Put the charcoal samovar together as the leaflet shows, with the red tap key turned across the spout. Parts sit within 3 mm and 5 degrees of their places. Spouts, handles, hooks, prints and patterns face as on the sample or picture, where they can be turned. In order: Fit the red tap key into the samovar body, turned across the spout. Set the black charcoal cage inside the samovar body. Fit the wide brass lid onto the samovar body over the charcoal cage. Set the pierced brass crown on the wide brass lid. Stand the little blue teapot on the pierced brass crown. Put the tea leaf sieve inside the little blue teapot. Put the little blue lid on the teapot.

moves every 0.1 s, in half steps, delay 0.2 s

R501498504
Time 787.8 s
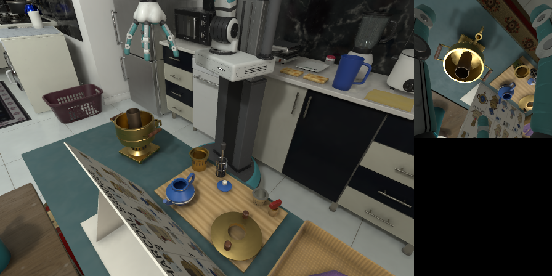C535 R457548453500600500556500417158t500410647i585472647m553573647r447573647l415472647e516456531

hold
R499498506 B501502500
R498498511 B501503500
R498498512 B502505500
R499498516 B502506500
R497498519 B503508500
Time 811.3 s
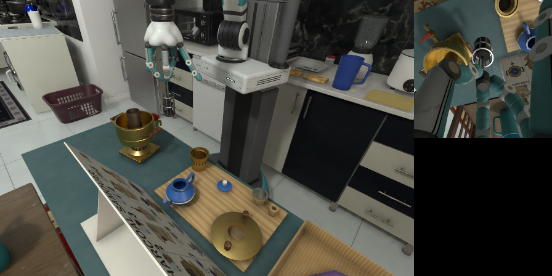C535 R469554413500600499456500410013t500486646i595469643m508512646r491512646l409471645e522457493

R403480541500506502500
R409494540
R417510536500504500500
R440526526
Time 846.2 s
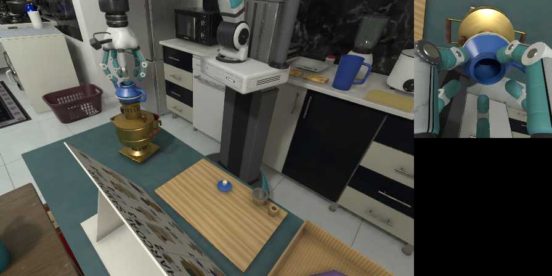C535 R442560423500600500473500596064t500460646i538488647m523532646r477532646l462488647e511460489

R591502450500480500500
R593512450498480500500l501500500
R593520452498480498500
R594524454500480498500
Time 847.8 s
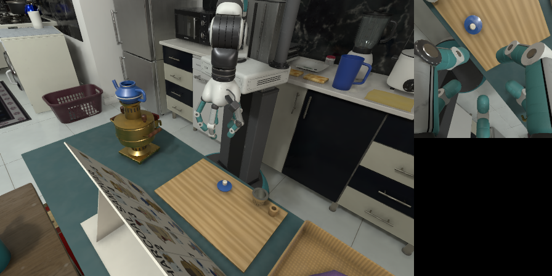C535 R519587379500600500423500563064t500460646i537488647m523532646r477532646l463488647e529468464

R577560461500480500500
R575564461498480500500
R571570462498480498500
R561574467498480498500
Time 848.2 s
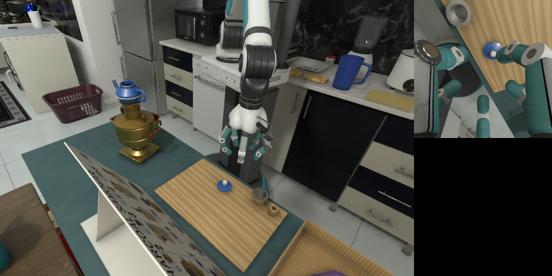C535 R537600370500600501414499551064t500460646i537488647m523532646r477532646l463488647e535477452

R553574475498482498500
R538566484500484500500
R523556490498488500500
R513542494498492498500
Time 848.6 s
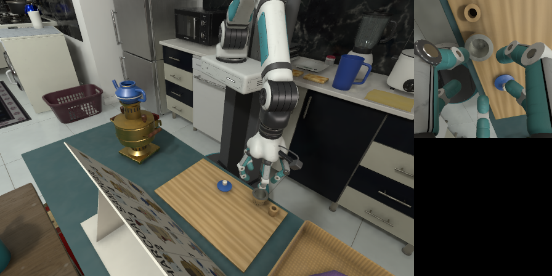C535 R548617363500600501408499538064t500460646i537488647m523532646r477532646l463488647e541489441

R506528499500494498500
R500514502
hold
R498498502498500500500
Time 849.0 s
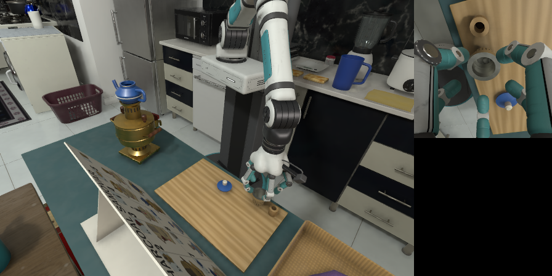C535 R550624362500600501406500534064t500460646i537488647m523532646r477532646l463488647e542493438

hold
hold
R500508502
R500518502
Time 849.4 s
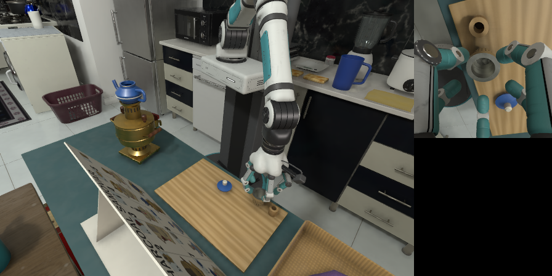C535 R550624362500600500406500534064t500460646i537488647m523532646r477532646l463488647e542493438

R500524502
R500522502t500501500i498501500m499499500r501499500l502501500
R501518504t500505500i495502500m497496500r503496500l505502500
R500512502t500508500i492503500m495494500r505493500l508503500
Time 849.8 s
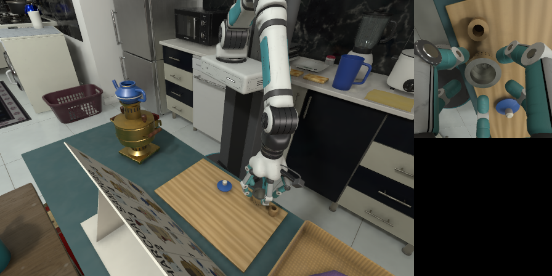C535 R550629362500600500406500534064t500460646i537488647m523532646r477532646l463488647e542496436

R500506502t500510500i495502500m494492500r506491500
Rt500504500i495502500m498496500r503496500l505501500
Rt500504500i495501500m499499500r503496500l505501500
Rt500503499i495501498m497496498r503496498l505502498
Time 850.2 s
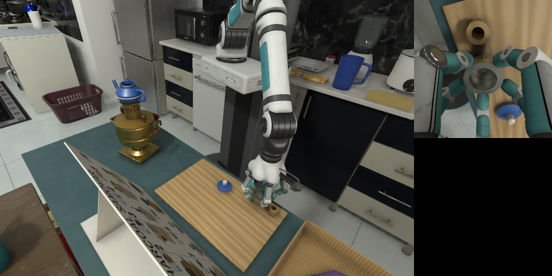C535 R550631362500600500406500534048t500468647i530490647m519526647r482526647l470490647e542497436

Rt500507497i491503496m493492496r506492496l510503496
R500492502t500509496i486504494m491488494r508488494l514505494
R498482502i487504494l513504494
R493464507r508489494
R486448511l513504494
